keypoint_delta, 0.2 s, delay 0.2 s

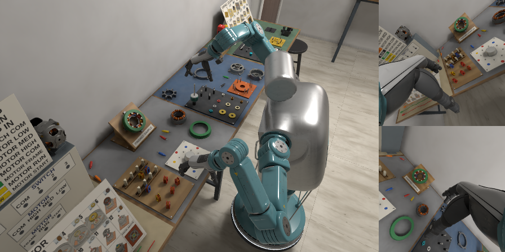R 42 725 1026, 0 100 0, -94 0 35, 92, tips 15 -12 123, 19 106 124, 4 86 123. L 36 811 547, 0 100 0, 94 0 -35, 96, tips 15 12 123, 21 -106 124, 4 -106 125. Base. Camera 1062, 0 71 70, 100 0 0

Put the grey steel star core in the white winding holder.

R500500500481500507519500493t500500500i496500500m502458455 L500500500
